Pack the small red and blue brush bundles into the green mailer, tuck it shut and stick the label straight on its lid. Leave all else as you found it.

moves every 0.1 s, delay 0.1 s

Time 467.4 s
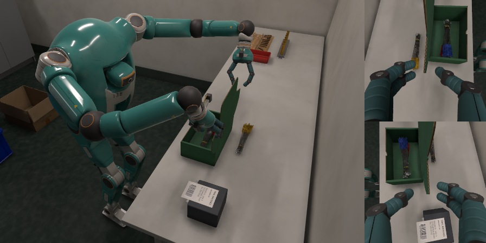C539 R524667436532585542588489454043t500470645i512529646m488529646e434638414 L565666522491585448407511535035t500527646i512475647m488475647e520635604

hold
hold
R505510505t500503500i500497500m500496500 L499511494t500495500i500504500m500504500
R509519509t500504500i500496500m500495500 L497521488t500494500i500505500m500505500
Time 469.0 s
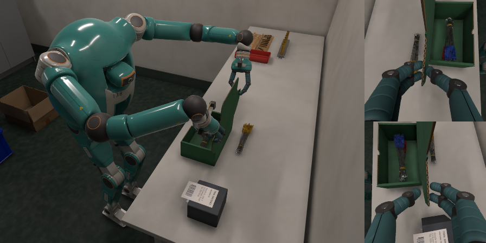C539 R528675440533585541588489453012t500485645i512515646m488512647e437642417 L564675517491585448407511535000t500508647i512490647m488490647e520640601

Rt500504501i500496501m500495500 Lt500489494i500507496m500507496
Rt500504500i500496500m500500499 Lt500485492i500509495m500510495
R500500501t500506500i500494500m500501500 Lt500486493
R499500501501502500500t500506500i500494500m500502500 L500499500500499500500
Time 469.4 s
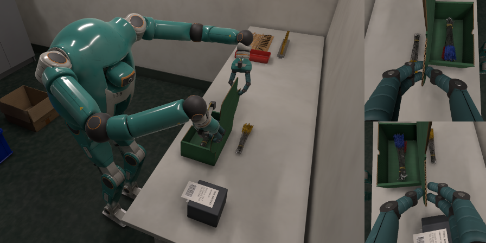C539 R528675440532585541588489453003t500489646i512511647m488509646e437642417 L564675517491585448407511535000t500506645i512491646m488491646e520640601

R496500503501509500500i500495500 L496499501500492500500
R493501505501517500500t500503498i500497498m500497499 L491500503500483501500
R490501508503523503500t500507496i500493496m500492497 L487500503500477504500
R488501510505526505500t500511493i500490494m500488495e486505491 L485500502501474507500
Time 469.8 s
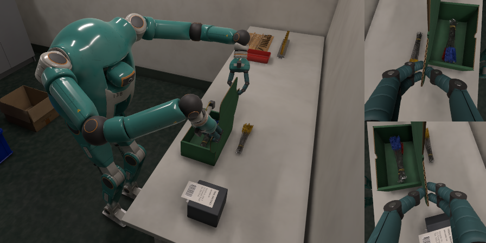C539 R526675441539585536578490438000t500493646i512509647m488510647e431645414 L562675518498585448402509518000t500506645i512492646m488490646e518639608

R490500512507527506500t500511494i500491496 L485500500500473509500
R491500514508527505500m500487495 L485500497499472509500t500488494i500508497m500513495
R493500516509527504500 L484500495498472509500
R495501517509528503500 L484500493497472509500
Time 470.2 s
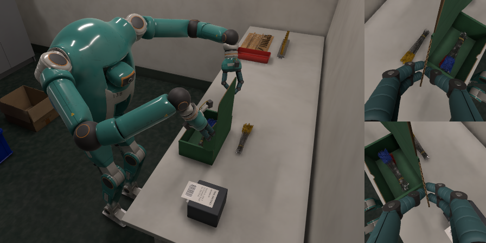C539 R521675446545585526543504410000t500493645i512507646m488509646e427647412 L555675518511586449404496473000t500506645i512492646m488490646e516638613

R497501517510528502500t500511495m500489496 L485500491495472509500
R498501518510527501500 L486501491494472508500
R500501518510527499500 L488501490494472507500
R502502517510527498500 L489502488493473506500
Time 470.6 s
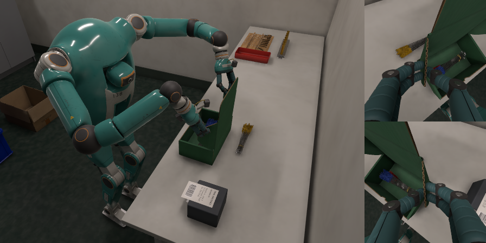C539 R520675452553583517503518402000t500492645i512508646m488508646e426652413 L550674515522583450424482437000t500506645i512491646m488491646e515639615

R501504517510526494500 L487504488490474503500
R497507517508523489500e492523506 L485507491487477498500m500510496
R489512516503512482500m500492497 L482512499484488490500
R482518513498501476500 L479518506483498482500
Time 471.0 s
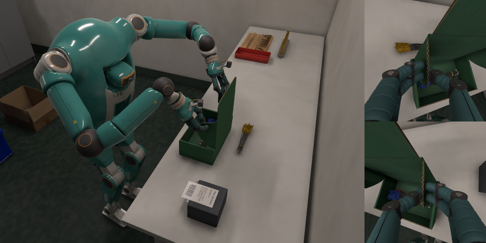C539 R518677459569572506477529407000t500492646i512508646m488507646e422662415 L544677512541572444445471422000t500507646i512491646m488492645e512646618

R480521511495496474500 L479521508484503479500
R483522509494495476500 L481522506486505480500t500486493m500508497e460543528
R487520507494495480500 L484520503489507483500e446566517
R491517505493495485500 L489517503493506485500e432581502
